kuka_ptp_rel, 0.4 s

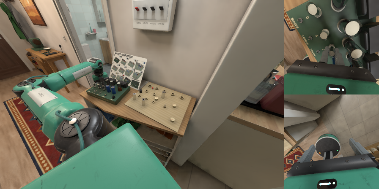R joints 84 38 -61 105 -88 115 -114, 551 -186 249, 0 0 -100, 0 -100 0, 110. L joints 99 113 -99 87 -93 89 -120, 256 809 83, 0 0 -100, 100 -6 0, 19. Torso joints 605. Base. Head 52 40. Camera 106 69 566, 47 60 -64, 79 -62 0

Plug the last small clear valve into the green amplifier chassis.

R: PTP_REL {A1 -0.06, A2 0.12, A3 0.03, A4 0.11, A5 0.00, A6 -0.05, A7 -0.03}
L: PTP_REL {A1 0.02, A2 0.06, A3 0.19, A4 -0.23, A5 0.50, A6 0.23, A7 -0.29}
L: GRIP(29.2)
